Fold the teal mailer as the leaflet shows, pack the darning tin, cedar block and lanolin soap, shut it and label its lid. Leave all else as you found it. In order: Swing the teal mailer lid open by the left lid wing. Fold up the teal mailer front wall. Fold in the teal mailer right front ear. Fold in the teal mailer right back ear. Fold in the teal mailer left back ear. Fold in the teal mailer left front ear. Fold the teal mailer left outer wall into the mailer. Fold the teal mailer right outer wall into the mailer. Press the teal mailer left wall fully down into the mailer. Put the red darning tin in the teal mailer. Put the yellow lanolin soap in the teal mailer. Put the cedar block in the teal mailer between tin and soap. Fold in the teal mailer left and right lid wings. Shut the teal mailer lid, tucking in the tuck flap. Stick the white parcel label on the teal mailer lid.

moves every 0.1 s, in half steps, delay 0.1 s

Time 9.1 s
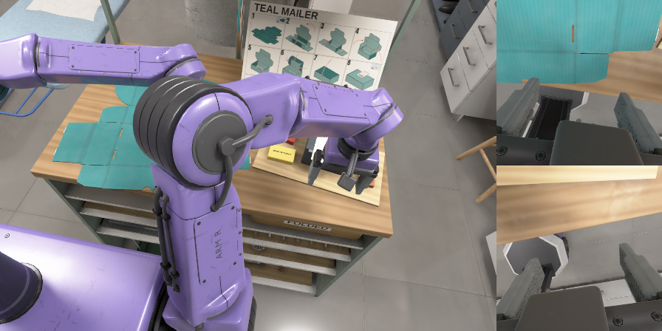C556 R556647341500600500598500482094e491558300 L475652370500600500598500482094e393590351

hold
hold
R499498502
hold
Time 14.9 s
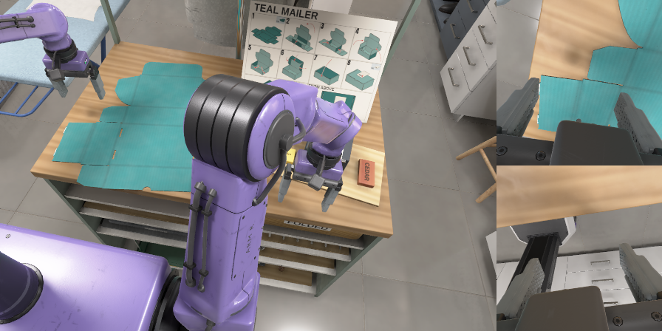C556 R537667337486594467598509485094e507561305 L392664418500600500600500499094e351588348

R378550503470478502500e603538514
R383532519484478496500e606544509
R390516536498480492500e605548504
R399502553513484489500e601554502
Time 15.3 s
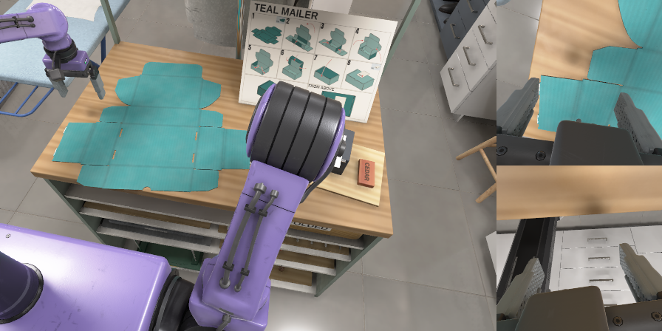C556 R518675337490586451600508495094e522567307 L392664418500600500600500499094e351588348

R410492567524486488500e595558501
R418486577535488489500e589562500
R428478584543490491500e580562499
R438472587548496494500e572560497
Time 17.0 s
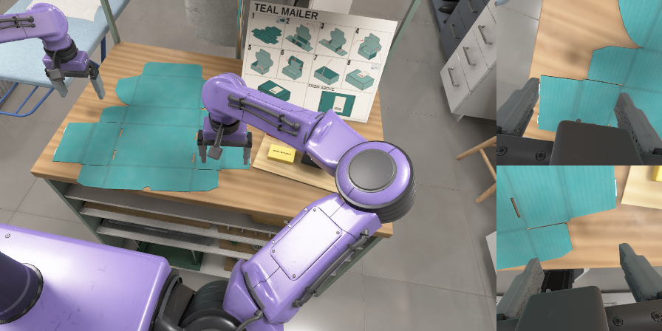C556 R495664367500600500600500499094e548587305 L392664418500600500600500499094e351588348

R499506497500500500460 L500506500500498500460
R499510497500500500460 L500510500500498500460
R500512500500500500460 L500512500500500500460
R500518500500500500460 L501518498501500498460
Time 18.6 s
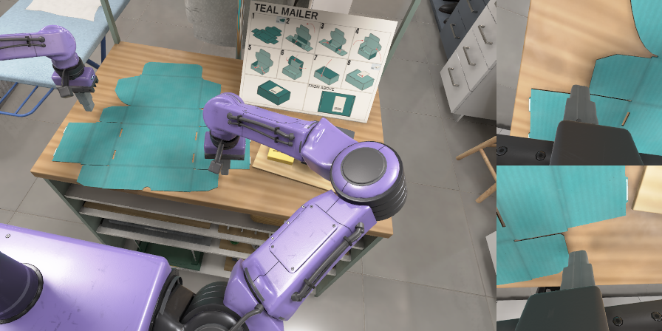C556 R495678367500600500600500499000e548592309 L392678418501600500600499500000e352593350

R496556503 L501556498e502526513
R491534509 L506534492e499514506
R480518508500502500500 L508516481500502500500e495500497
R465506493501506498500 L498504478502506501500e488496493
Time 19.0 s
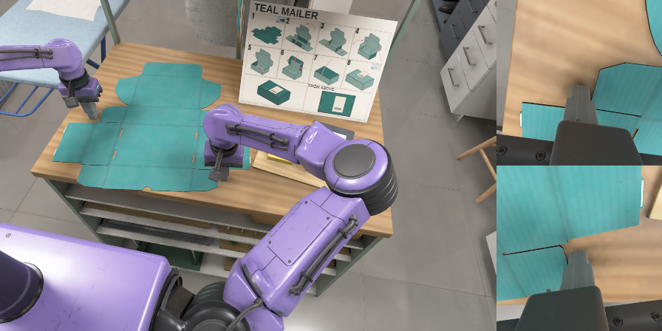C556 R494686368500600500600500499000e546596313 L393686417501600500600499500000e352596352

R448502470500510500500 L482502479500510500500
R433500448500514500500e476480512 L466500484500514500500
R422498433500516500500e471474512 L457500484500516500500
R418498429500516500500e465472515 L455500483500518500500
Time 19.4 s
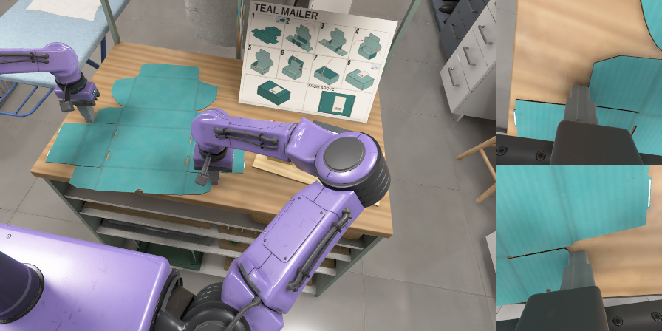C556 R485687362500600500600500493000e542593315 L389686415500600500600500494000e348596350

R421498431500516500500e462472516 L457500484500516500500
R434498442500514500500 L465500486498514499500
R448496454502512501500 L473498490498512499500
R474484464 L480484503
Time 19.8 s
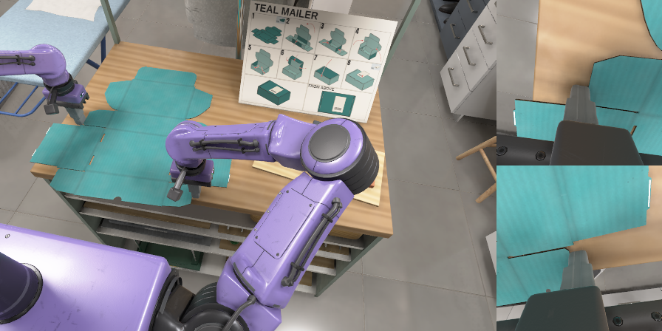C556 R474687353501600500599499486000e537589317 L383687413500600500599500486000e343596348

R494468469 L485468515499502497510
R491450475499500502500 L489438526500496487509
R467440480e490470485 L492418532502490471521
R417450481e446470516 L495406538502484442500
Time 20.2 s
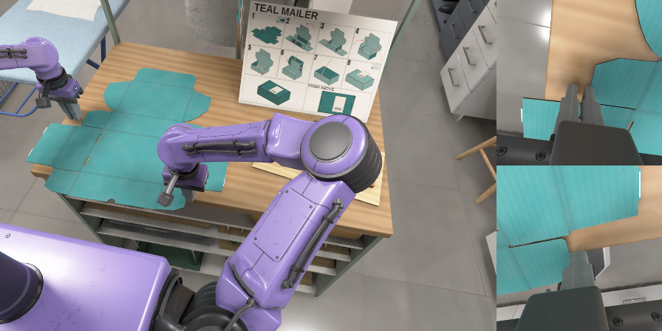C556 R473682349500600501599500484000e537586315 L381681415503600500599497485010e342595347

R371468483e402474543 L495408547505478414521
R338486481e369482559 L497414560511476395500
R323498483e353490560 L500422568522478387522
R329504481e352502552 L508428579537484388500
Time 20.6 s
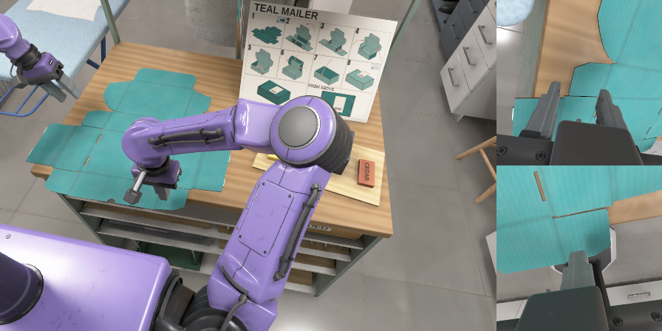C556 R451677346501600500599499485000e520581322 L381666423550586507587450495068e329603341

R344514482e359512543 L514434584552488394522
R383534485e391522535 L518442589565490399500
R425550492e422530527 L516450588571490406500
R463548496e458526519 L509468568557490431500
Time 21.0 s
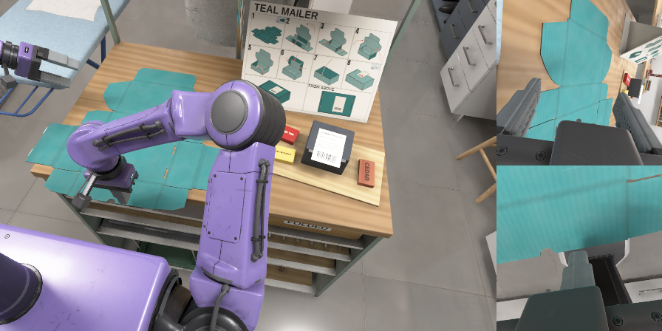C556 R432679344501600500599499485000e504582327 L384658434583549526554418482090e324613339

L504482543
L501492519517496482500
hold
hold
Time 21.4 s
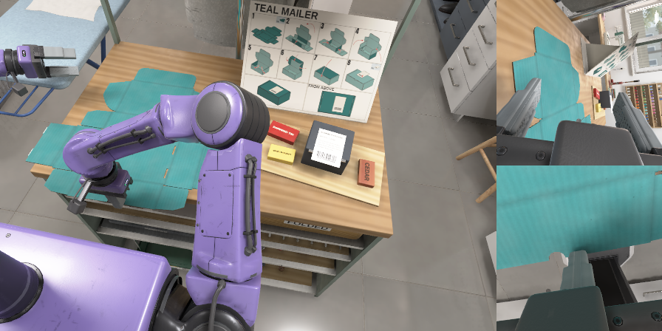C556 R429684344500600500599500485000e499585329 L385654441591522536535412467090e324623340

hold
R502512501 L496500500500498500500
R504522502 L492498498500496500500
R504532502500498500500
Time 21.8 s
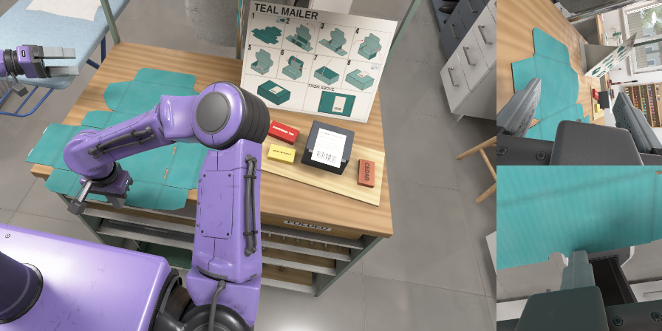C556 R429685344500600500599500485000e499585329 L384654441591521536534412466090e324623340

R503534504 L500500496
R503528504 L530514495
L561530492
L587542490
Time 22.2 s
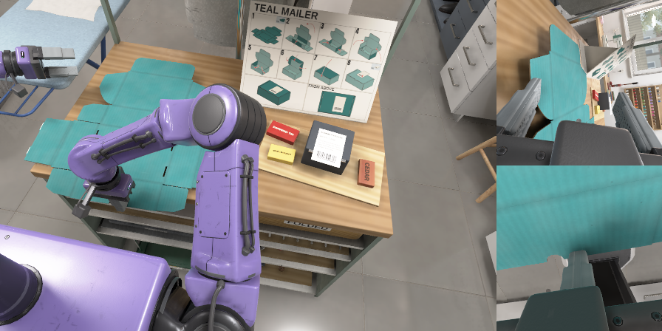C556 R429689344500600500599500485000e498587330 L385655440590521537535412467090e323623339

L598542487500500500490
L596534486
R502498501503498499513 L586522487500500500474
R497476510510498498500e496484491 L561512492
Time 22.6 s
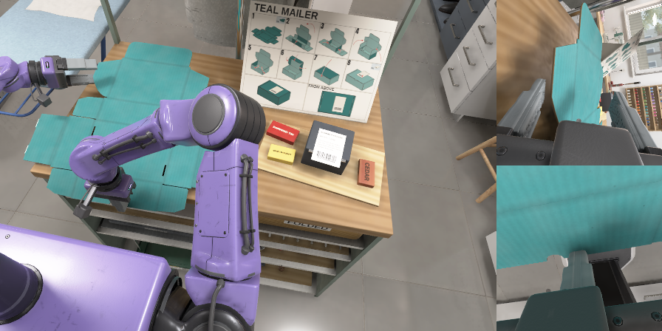C556 R429690344500600500599500485000e498588330 L399661438590521538534412467066e325625341

R491452520521500495533e489462478 L534500496500500500478
R486434538534500496500 L514494499
R485430553547500493529 L503488499500500500477
R486438577562500490500e443432445 L498488499
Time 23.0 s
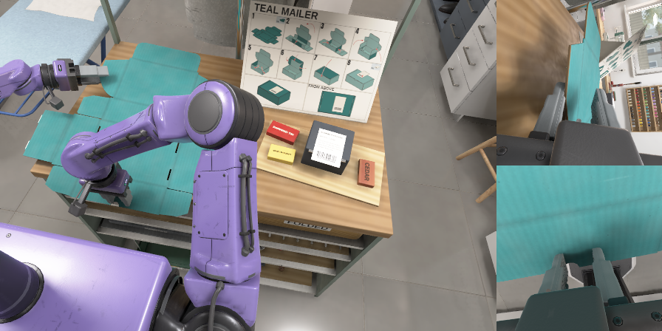C556 R428683348502599511599500486047e496584328 L405661438590521537535412467021e327625342

R488448591571500490500e430440444 L498488499
R492466575557500492500e455474474
Re494510508 L500494500
R499492520e532542538
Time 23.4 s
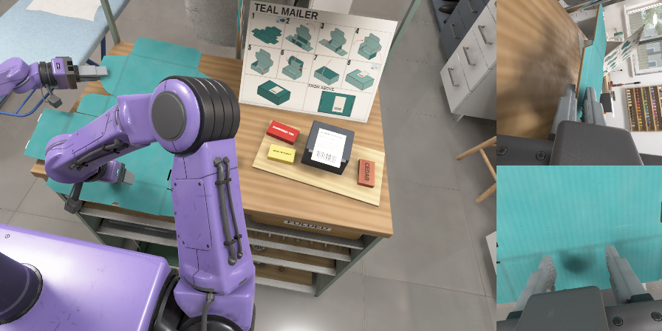C556 R426676360506591542599500486063e488575320 L405660438590521537534412467011e327624342

Re550562551
R503500504503500499528e553572553
R499494522517500498500e531556539
R497486553540500494525e489528517
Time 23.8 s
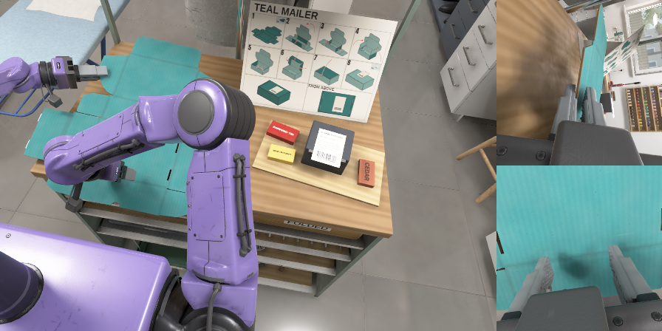C556 R426675361507589545599500486085e493582327 L405660438590521537535412467011e327624342

R496492571549500492500e464510503
R497508569544500494500
R499528552529500497500
R502540535
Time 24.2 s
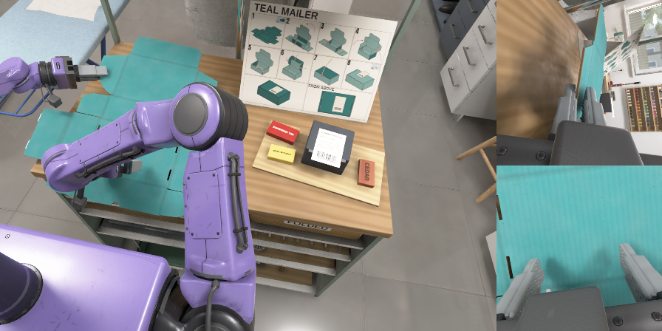C556 R426675372510576564599500485094e490586329 L405660438590521537534412467011e327624342

R501542519 L500496491512504502500
R502536510 L496492478530514503500
R500530504 L495488463550522504500
R501528503 L493488453561528505500
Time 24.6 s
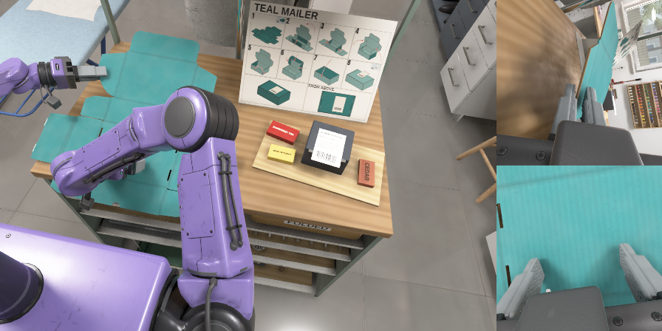C556 R426680374510574566599500486094e487589330 L405659436591519536534415459011e326624342

R502528501e497520510 L494486452565530505500
R502530501 L492486451566530504500
R502526501 L495488459553526503500
L496492473536518501500
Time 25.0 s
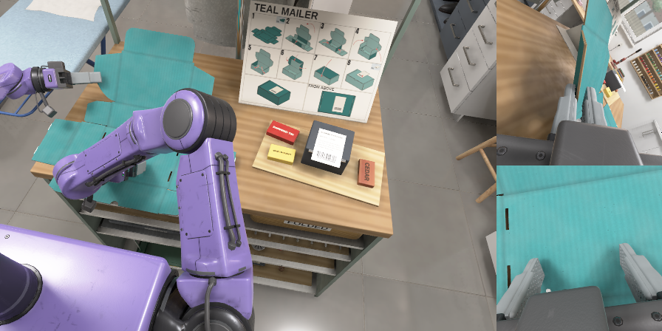C556 R426683374510573567599500486094e487591331 L404657429596511527528435429012e323627339

hold
R500518500496500500500
L502500501
hold
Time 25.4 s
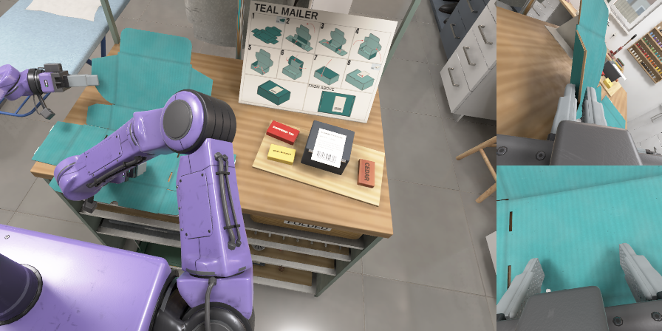C556 R426684375509573567599500486094e487591331 L403656426597509522524444421012e323628338

hold
hold
L513486471522510510500
L524472438544520519500
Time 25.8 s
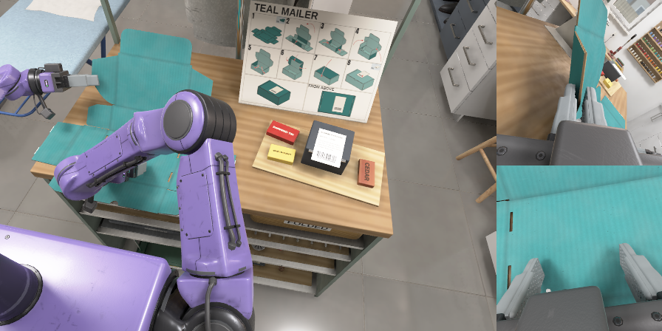C556 R426684375509573567599500486094e487592332 L404656426597509522523445420012e323628338

L525462407567524527500
L515466392577522530500
L502478386583516531500
L492492384583510531500
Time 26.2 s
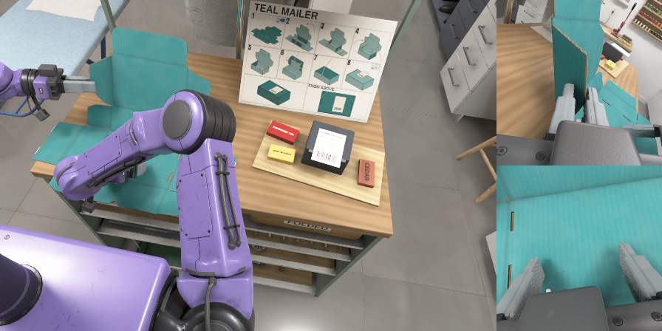C556 R426684374510573567599500485094e486592331 L406651413597516517521475405015e318625332

L487506384584506529495
L486518386582502528500
L489530394581502527500
L491540402579504526500
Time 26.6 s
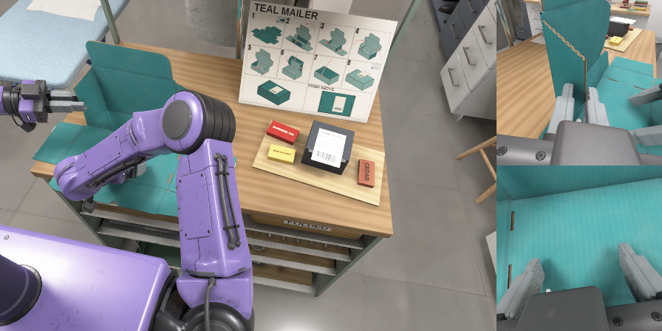C556 R426684374510573567599500485094e486592332 L403651396595521525520521404017e308624316

R502514501 L491548411577506525500
L493550419572506523500
L497540442554506518500
L501526464
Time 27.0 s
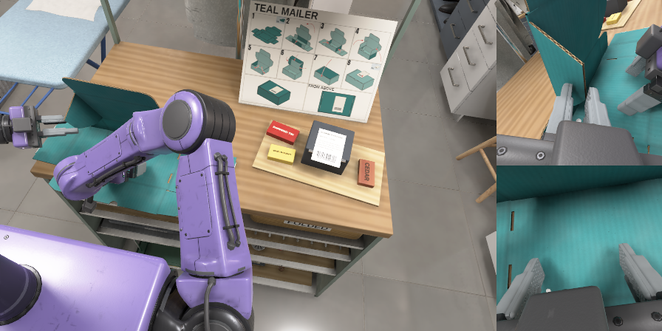C556 R426684374510574567599500485094e487591331 L401659382592520533515561422019e304624298

L504512484517504507500
hold
L506504497
hold
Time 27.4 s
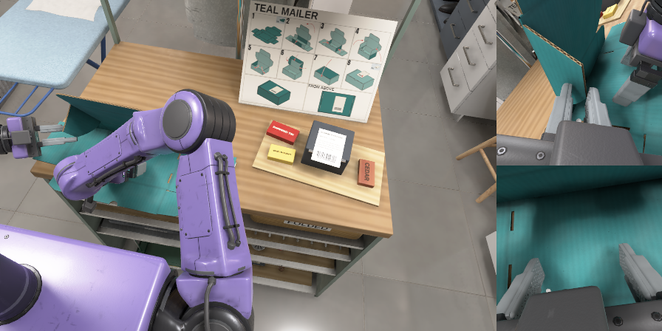C556 R426684374510574567599500485094e487591331 L400660380592520534513566426019e304624296

hold
L506502497504504502500
hold
L507498504497504501500
L513478534469502495500
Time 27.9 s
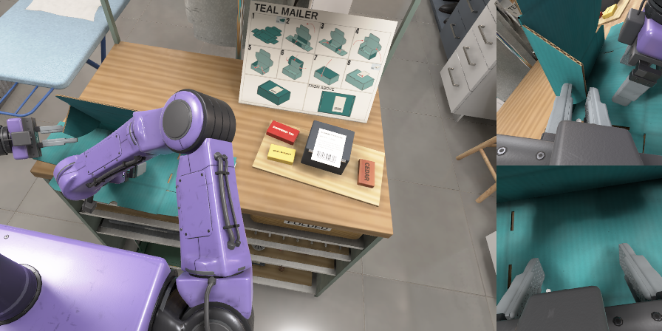C556 R426684374510574567599500485094e487591331 L400660380592520534513567427019e304624296

L519458571437500487505
L524446604409500479500
L526450625397500477510
L524464638391500476504e554506645
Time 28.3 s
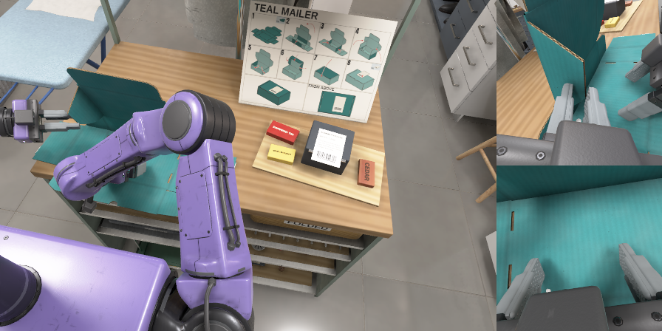C556 R426684374510573567599500485094e487592332 L403654389594523527516541410028e305624304

L519478642392498476507e567508647
L505494639397496481500e571508631
L485506630406492486503
L449508609427486497500
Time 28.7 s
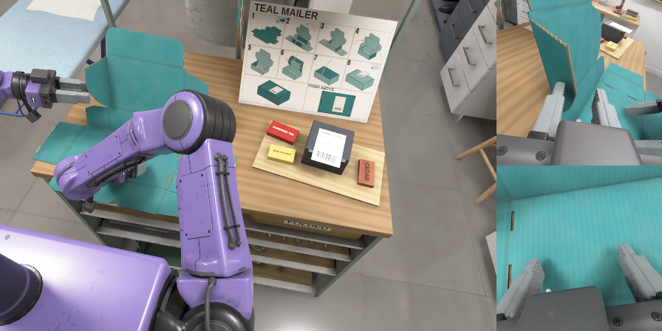C556 R426684374510574567599500485094e487592331 L405651409596523514518486403039e313625326

L419504579446480507495
L411500543448474522500
R503510499496500500500 L423500509434468530487
R513494493486502501500 L448504479412460537500
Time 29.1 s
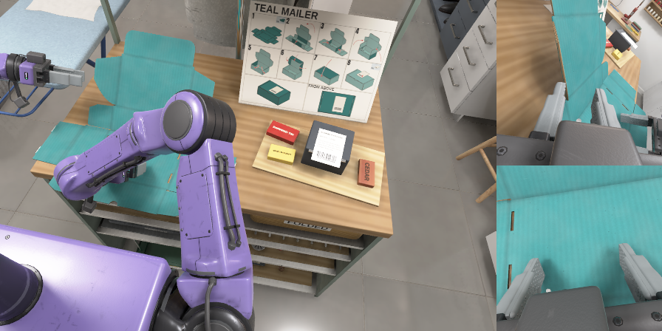C556 R426684374510574567599500485094e487592331 L394651421594531514528456414026e319623334

R523474483473504504488 L469508456397454540492
R530464461464506508500 L481508442387450542500
R529460438462504511473e574474492 L491506432382450543493e504460497
R523480406463502514500e570482492 L500512428390452545500
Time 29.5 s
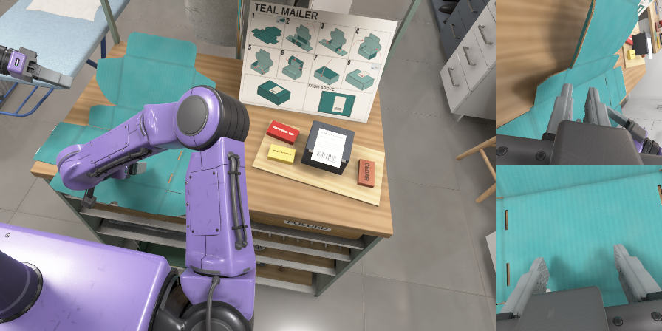C556 R430680370509583555599501483054e495588331 L389652413580560509558428462011e316615330

R517500380464500517473e563490493 L514522428402458547497
R512514363467500519500e556494493 L539540428432472550500
R512518354467498519473e550498495 L566556427459488551500
R511520352469498520500e545504497 L595574424490508553500
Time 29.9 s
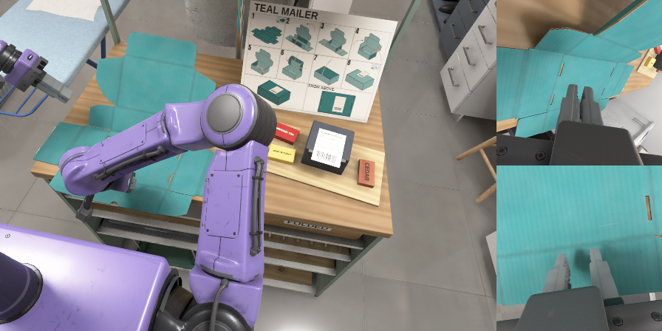C556 R431680354502591542598506483014e502587330 L391656404564576494577436503006e318611332

R511520356469498520500e544508499 L614588423509520555494
R507516393476500515500 L625596424523530555500
R505510435 L622594429526532553500
L592570447520526538500
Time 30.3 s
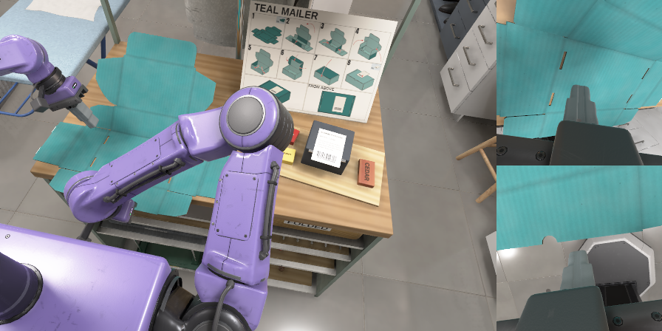C556 R433683334492596528597513482000e509588329 L411671391535593492593464491000e329604341

hold
L521516486
hold
hold
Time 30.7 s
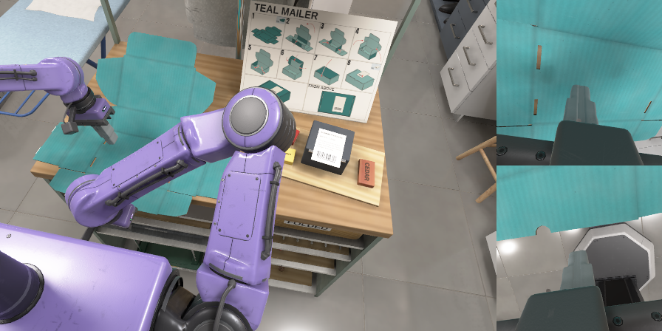C556 R433683332492596526597513482000e509588329 L417676387526597495595474483000e335601345

hold
hold
hold
R493488530498500492512 L465474522492490485510
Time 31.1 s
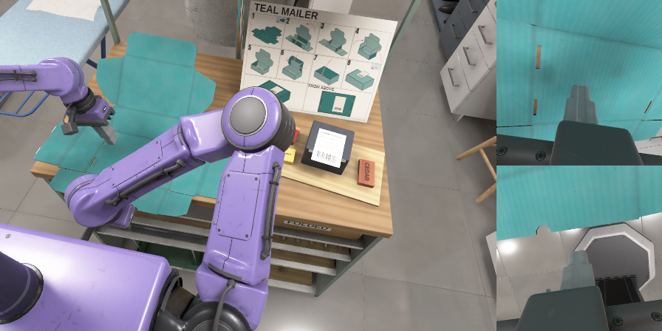C556 R433683332492596526597513482000e509588329 L417676387526596495595474482000e335601345

R487476563495502484532e480498503 L432448543483480468520
R482466593501502478500e464496503 L401424563474472455500
R481464608510504476531e454490501 L388416569474470447509
R485464617533502477500e440478493 L395420573482474445500
